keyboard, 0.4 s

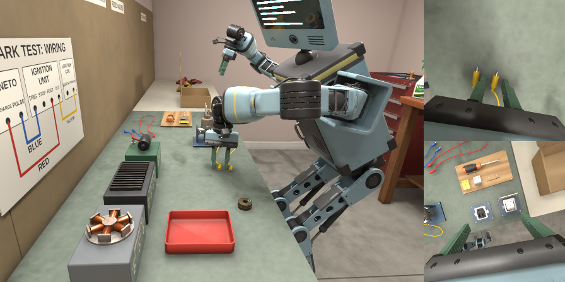R 58 171 1509, -30 95 -1, -3 0 100, 110. L 45 423 878, -3 99 -14, -98 0 18, 33. Base. Camera 436, 1 35 94, 100 -4 0

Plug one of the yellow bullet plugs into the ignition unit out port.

L> x33
